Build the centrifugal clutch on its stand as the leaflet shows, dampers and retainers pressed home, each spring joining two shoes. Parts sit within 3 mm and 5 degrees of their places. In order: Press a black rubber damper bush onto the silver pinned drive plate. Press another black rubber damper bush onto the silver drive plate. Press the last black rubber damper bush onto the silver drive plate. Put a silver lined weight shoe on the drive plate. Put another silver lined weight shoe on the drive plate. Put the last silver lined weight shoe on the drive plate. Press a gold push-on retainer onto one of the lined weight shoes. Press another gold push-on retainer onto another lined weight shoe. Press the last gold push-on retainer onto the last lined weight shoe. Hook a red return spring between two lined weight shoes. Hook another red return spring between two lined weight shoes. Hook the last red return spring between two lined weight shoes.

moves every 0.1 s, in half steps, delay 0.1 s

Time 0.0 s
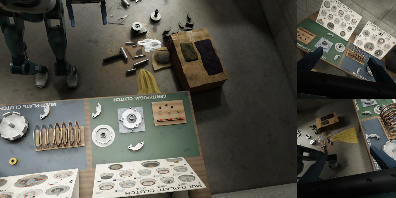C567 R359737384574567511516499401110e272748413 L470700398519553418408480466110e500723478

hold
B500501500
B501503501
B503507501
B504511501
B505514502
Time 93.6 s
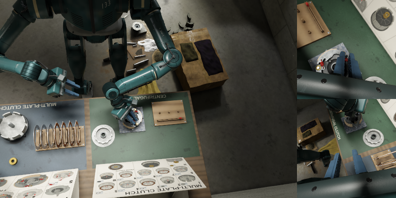C567 R457758354567575500500500400029e362752388 L521787331554576463443500418010e556736389

L504508496e500490498
L500510500e498496498
L500510500
L500512500
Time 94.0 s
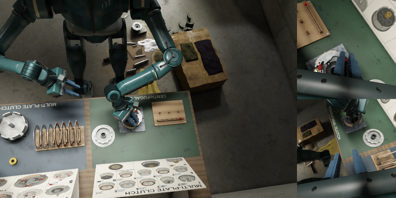C567 R457758354567575500500500400029e362752388 L522789330554576463443500418010e556734389

L500510500
L500506500
hold
hold
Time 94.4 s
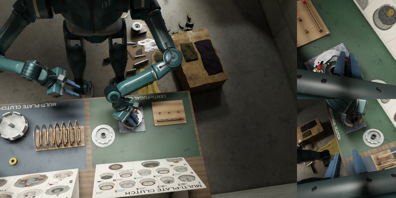C567 R457758354567575500500500400029e362752388 L522791330554576463443500418010e556735389

hold
L500504500
L500506500500500500510
L500504500500500500507
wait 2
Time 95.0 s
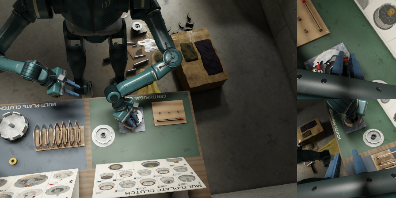C567 R457758354567575500500500400029e362752388 L522791330554576463443500418018e556735389

hold
hold
L510476502500504500505
L524454506500510500500
L550464513500522500500
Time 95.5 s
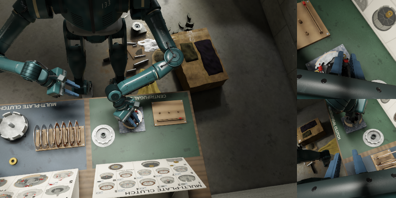C567 R457758354567575500500500400029e362752388 L524788330553576462441500419021e557734389

L574488519500532500500
L586500522500534500500
L586500522500536500500
L584500523500536500500e582476593
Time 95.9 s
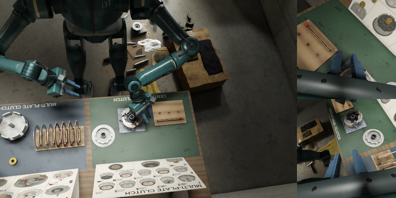C567 R457758354567575500500500400029e362752388 L540785334542576451424500435022e575729401

L584500523498536500500
L584500523498536500500
L584500523500534500500
L584502521500534500500
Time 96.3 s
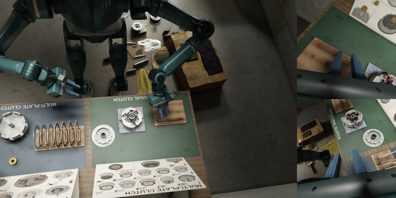C567 R457758354567575500500500400029e362752388 L559785339527575440409500458022e592725424

L582504519500534500500
L574514515500530500500
L560526507498526500500
L538538497498516500500
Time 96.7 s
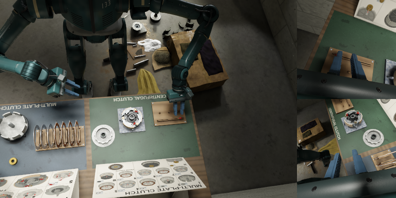C567 R457758355567575500500500400029e362752388 L576787343512576436402499481022e598723443

L518542492500508498500
L506526492
L502510498
L500500500
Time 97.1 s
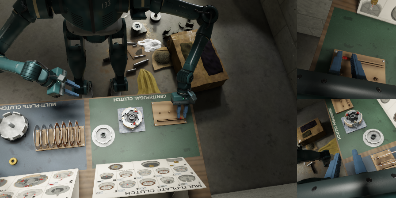C567 R457758354567575500500500400029e362752388 L580794342509575435401500487022e598725444

hold
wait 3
L498498498
hold
hold
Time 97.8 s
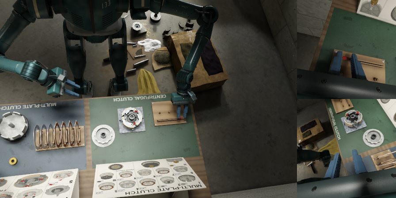C567 R457758354567575500500500400029e362752388 L580794342509575435401500487022e598725444

hold
L502508496
L504518492
L502520492
L502518498
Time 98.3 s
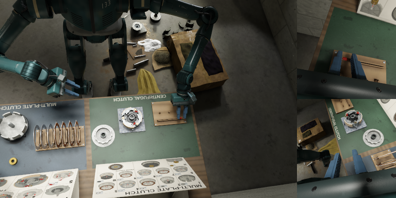C567 R457758354567575500500500400029e362752388 L580796341509575435401500487022e598725443

L500510500
L500504500
L500500500
hold
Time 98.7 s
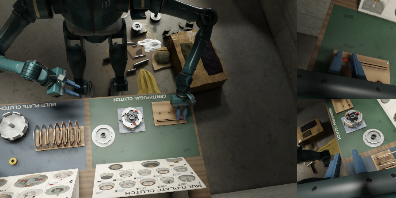C567 R457758354567575500500500400029e362752388 L580798340509575435401500487022e597726442

L500500500500500502478
L500500500
hold
hold
hold
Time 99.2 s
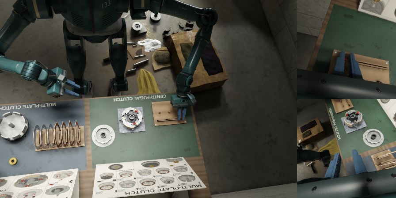C567 R457758354567575500500500400029e362752388 L580798340508576435401499487010e597726442

hold
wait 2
L498472500e502486504
L492444500500504498500
L472440500500514498500
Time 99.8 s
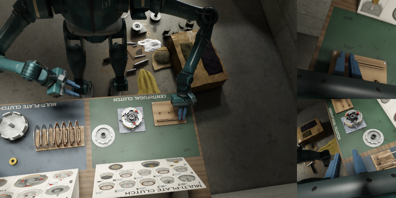C567 R457758354567575500500500400029e362752388 L580794340508575435401500487010e598725442

L452452499500526500500
L440472499500532500500
L434488499500534500500
L432494499500534500500
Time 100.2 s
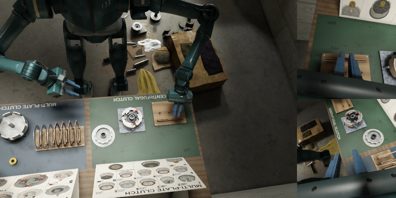C567 R457758354567575500500500400029e362752388 L569785340496576435400500507010e598722444

L430496499500536502500
L432496499500536502500
L434496501498534500500e496492476
L432496501498534500500
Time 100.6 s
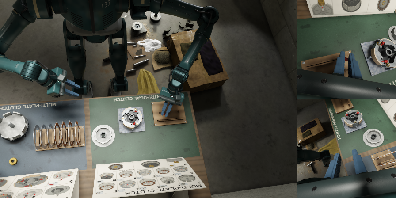C567 R457758354567575500500500400029e362752388 L554784340478575438406500534010e597723440

L434496501500534500500
L434498499500536500500
L434496499500536500500
L434496501500534500500
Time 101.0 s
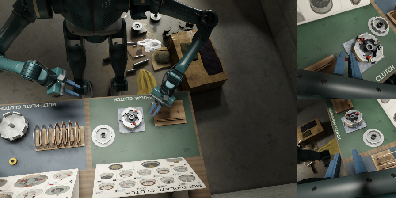C567 R457758354567575500500500400029e362752388 L537783340460575448420500560010e595722432

L432496503500534500500
L432498501500536500500
L434496499500536500500
L434500501500534500500
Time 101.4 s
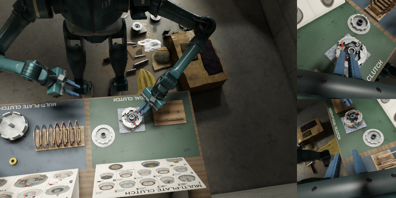C567 R457758354567575500500500400029e362752388 L524783340449575459437500577010e593723426

L436504503500532500500
L448512501500528500500e477506460
L460520501500522500500
L480514500
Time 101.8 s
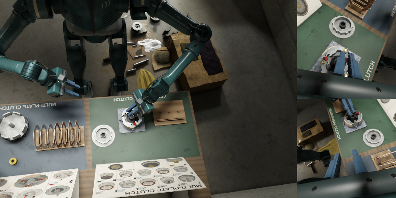C567 R457758354567575500500500400029e362752388 L511785341441576471456500590010e588725416

L494506500
hold
hold
hold
hold
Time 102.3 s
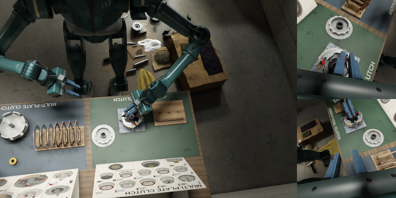C567 R457758354567575500500500400029e362752387 L509786341440575473458500591010e586726414

L502500502
L502500502500502500500
hold
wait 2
L490506494
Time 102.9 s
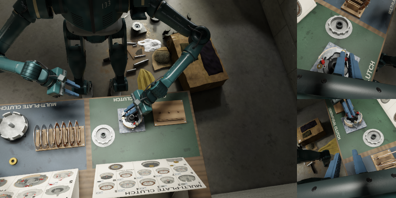C567 R457758354567575500500500400029e362752388 L510786341440576473459500591010e586726414

L480510490
L484512492
L494510496
L500512500
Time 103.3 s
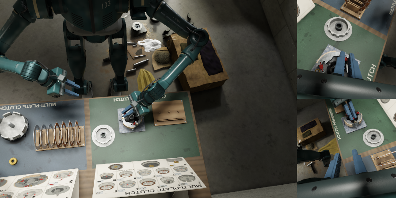C567 R457758354567575500500500400029e362752388 L507788340440576474459500591010e584727412

L500512500
L500512500
L500510500
L500506500
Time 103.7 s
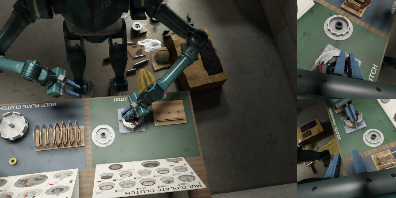C567 R457758354567575500500500400029e362752388 L507790339440576473459500591010e584728411

hold
hold
L500504500
L500506500500500500510
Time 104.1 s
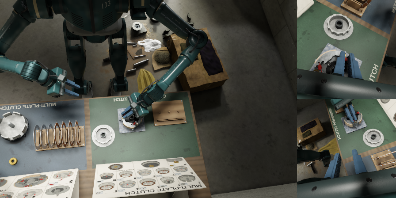C567 R457758354567575500500500400029e362752388 L507791339440575473459500591010e584728411

L500504500500500500507
hold
hold
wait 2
L502474502
